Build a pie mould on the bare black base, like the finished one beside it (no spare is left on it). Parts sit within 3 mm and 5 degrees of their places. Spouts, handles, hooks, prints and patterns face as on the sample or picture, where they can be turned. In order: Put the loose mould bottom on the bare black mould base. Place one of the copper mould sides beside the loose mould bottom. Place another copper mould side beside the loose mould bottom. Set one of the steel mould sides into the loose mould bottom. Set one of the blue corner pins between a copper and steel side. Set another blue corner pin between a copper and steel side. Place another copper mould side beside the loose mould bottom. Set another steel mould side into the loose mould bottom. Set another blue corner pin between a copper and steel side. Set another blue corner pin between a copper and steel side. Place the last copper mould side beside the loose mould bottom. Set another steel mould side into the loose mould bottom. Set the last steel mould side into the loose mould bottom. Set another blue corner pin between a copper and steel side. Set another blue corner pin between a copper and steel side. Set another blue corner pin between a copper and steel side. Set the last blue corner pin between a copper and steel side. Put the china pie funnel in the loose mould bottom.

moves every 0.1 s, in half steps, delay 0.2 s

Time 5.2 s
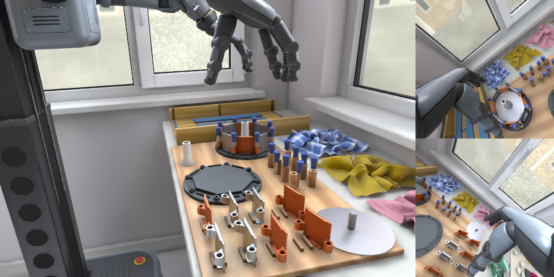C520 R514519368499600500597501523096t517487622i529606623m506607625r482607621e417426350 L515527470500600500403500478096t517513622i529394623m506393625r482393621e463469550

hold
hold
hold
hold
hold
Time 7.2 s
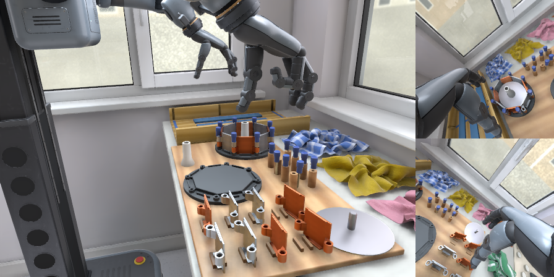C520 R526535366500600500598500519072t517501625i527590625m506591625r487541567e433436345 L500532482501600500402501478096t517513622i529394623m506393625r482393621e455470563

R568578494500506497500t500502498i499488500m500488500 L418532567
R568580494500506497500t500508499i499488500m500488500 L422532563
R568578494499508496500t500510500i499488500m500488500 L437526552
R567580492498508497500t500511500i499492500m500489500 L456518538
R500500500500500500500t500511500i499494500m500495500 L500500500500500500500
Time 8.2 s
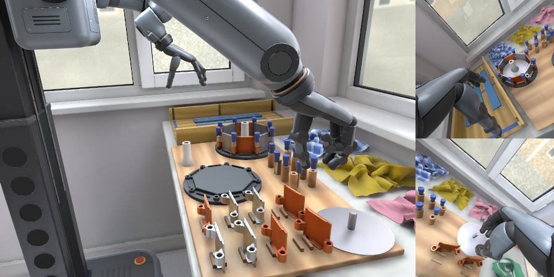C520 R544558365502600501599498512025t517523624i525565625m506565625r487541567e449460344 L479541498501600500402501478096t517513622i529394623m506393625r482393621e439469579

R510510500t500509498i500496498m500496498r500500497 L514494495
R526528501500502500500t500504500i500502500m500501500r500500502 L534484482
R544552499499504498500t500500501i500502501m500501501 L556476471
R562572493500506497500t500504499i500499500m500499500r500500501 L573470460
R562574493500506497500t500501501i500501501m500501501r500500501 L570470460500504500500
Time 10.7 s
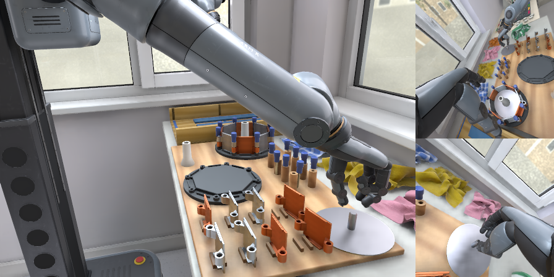C520 R561576364504600500600496507020t517529624i525565625m506565625r487540567e462483353 L512526481501600500420501560096t517513622i529394623m506393625r482393621e448464572

R500528500
R500530500
R500528500
R500524500
R500514500
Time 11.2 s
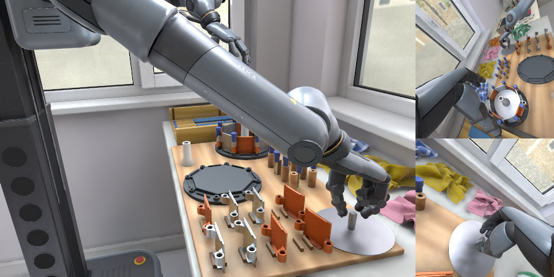C520 R561584364503600501600497507020t517529624i525565625m506565625r487540567e462490356 L512526481501600500420501560096t517513622i529394623m506393625r482393621e448464572

hold
hold
hold
hold
Rt500503500i500496500m500497500
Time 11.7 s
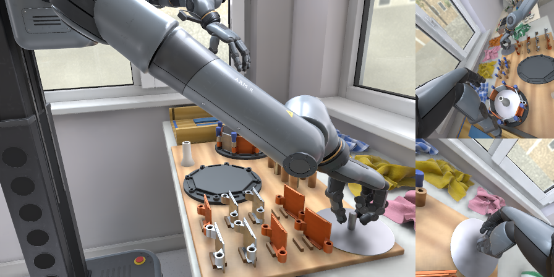C520 R561585364504600501600496507020t517529624i525565625m506565625r487540567e462491357 L512526481501600500420501560096t517513622i529394623m506393625r482393621e448464572

Rt500505500i499494500m500495500
Rt500505500i499493500m500495500
Rt500505500i499493500m500495500
Rt500504500i499493499m500495500
Ri499493499m500495500
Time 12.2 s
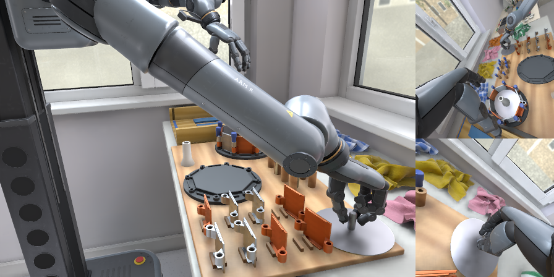C520 R561585364504600500600496507008t517534624i524557625m506559625r487540567e462491357 L512526481501600500420501560096t517513622i529394623m506393625r482393621e448464572

Ri500497499m500499499
Rt501509497i500496498m500497498r500500498
Rt502515495i500494497m500495497r500500497
Rt502516494i499493497m500494497
R500496500i499492498m500493497r500500497
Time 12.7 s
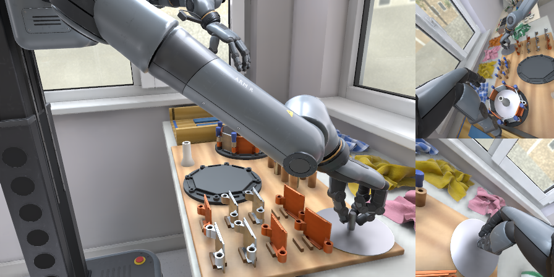C520 R561585364504600500600496507004t517536623i524555624m506558625r487541565e462491357 L512526481501600500420501560096t517513622i529394623m506393625r482393621e448464572

R500484500r500500497
R500466500
R501442502t501513496i499492497r500500497
R500420503
R490408507500498500500
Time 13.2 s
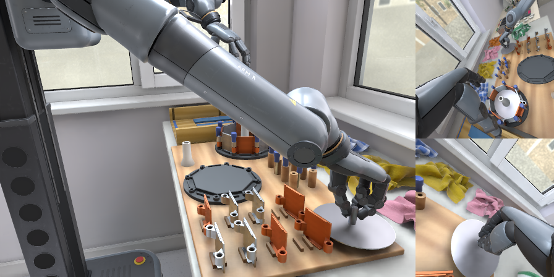C520 R561579364504600500600496507003t517536623i524554625m506558625r487541561e462485354 L512526481501600500420501560096t517513622i529394623m506393625r482393621e448464572

R479406516500492500500t502514495i499494497r500501497
R455436536500484500500
R432466559501476502500
R419488568501472502500
R417496570501470502500r500501499
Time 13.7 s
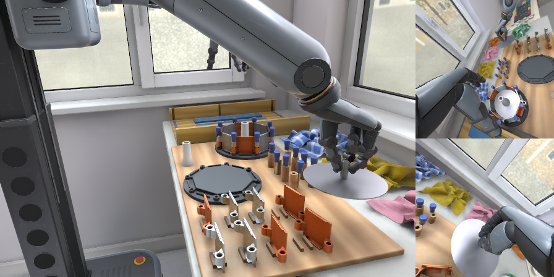C520 R552560372504600501598496518003t517536623i524554625m506558625r487542557e455466347 L512526481501600500420501560096t517513622i529394623m506393625r482393621e448464572

R416500571501470502500
R416500571500472500500
R418498571500472500500
R418500571501470502500
R416500571501470502500
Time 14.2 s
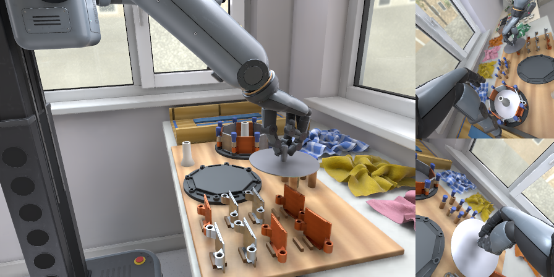C520 R527559392503600502589496546003t517536623i524554625m506558625r486543557e447458344 L512526481501600500420501560096t517513622i529394623m506393625r482393621e448464572

R417502570501472502500
R418508571501472502500
R424518565500474500500
R446546548500480500500
R470572530501488502500
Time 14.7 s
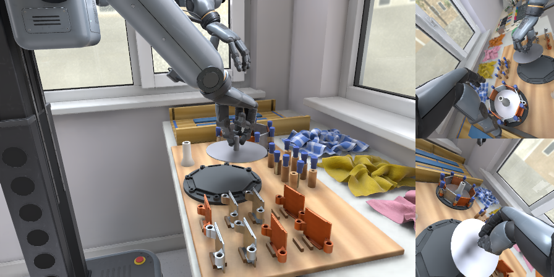C520 R505562410503600503574496567003t517536623i524554625m506558625r486543556e445455343 L512526481501600500420501560096t517513622i529394623m506393625r482393621e448464572

R487574512
R497556502500500500500m500492496
R498530501
hold
hold
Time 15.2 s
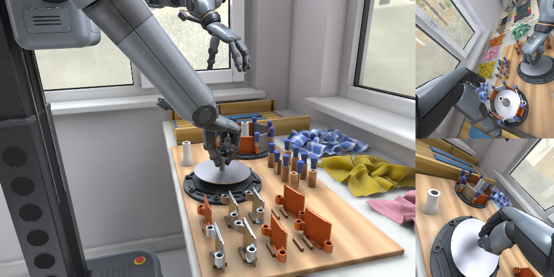C520 R503577413502600504572496570003t517536623i524554625m506558624r486543556e450467344 L512526481501600500420501560096t517513622i529394623m506393625r482393621e448463572

hold
hold
hold
R499502498500500497500e507496502 Le501500502
R496506498501502494500e500502500
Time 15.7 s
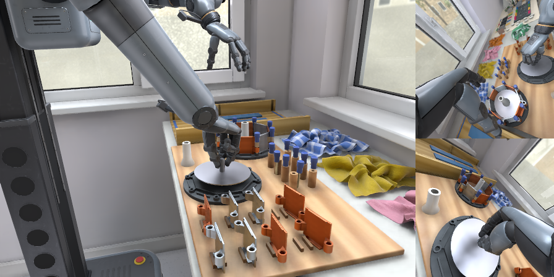C520 R503577413502600504572496570003t517536623i524554625m506557624r486543556e450467344 L512526481501600500420501560096t517513622i529394623m506393625r482393621e448464572

R494508499504502495500
R496510498
R502508499
R500512500
R500510500
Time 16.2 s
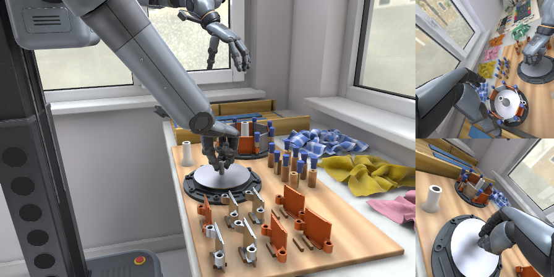C520 R502579412505600505572493569003t517536623i524554624m506557624r486543556e449469344 L512526481501600500420501560096t517513622i529394623m506393625r482393621e448464572

R500506500
hold
hold
R499500498
hold
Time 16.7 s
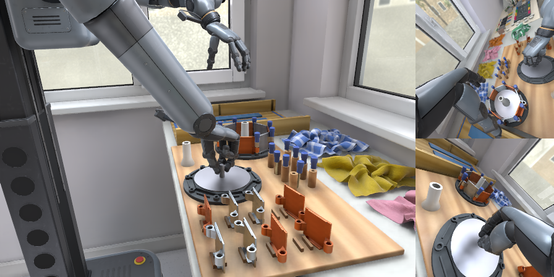C520 R502581413505600505572493569003t517536623i524554624m506557624r486543556e450470344 L512526481501600500420501560096t517513622i529394623m506393625r482393621e448464572

Rt501507498i500496499m500495498
R500502500t500501500i500499500m500499500
Rt500499500i500501500m500501500
Rt500499500i500502500m500502500
R500500500t500498500i500503500m500502500
